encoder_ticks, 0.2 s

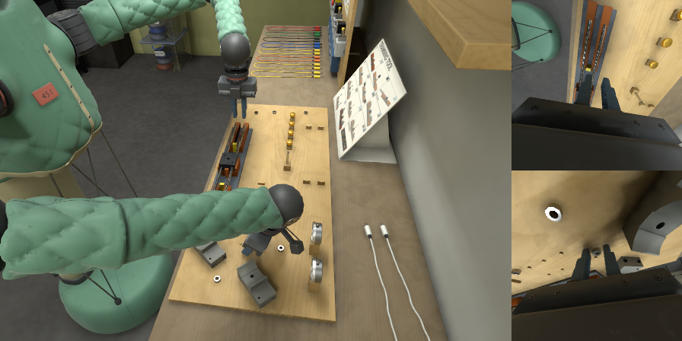R joints 104 42 -125 93 -60 77 52, 759 -275 27, -39 9 -92, -24 -97 0, 24. L joints 101 44 -101 119 95 -84 -16, 664 128 163, 0 0 -100, 100 1 0, 18. Torso joints 673. Base. Camera 866 -743 720, -13 73 -67, 99 15 -3
3227,2531,622,3101,1366,2928,2640,24,3192,2552,904,3401,3125,1097,1868,18,673,0,0,2048

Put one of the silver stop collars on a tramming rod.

3240,2535,627,3107,1370,2941,2645,24,3192,2552,904,3401,3125,1097,1868,19,673,0,0,2048
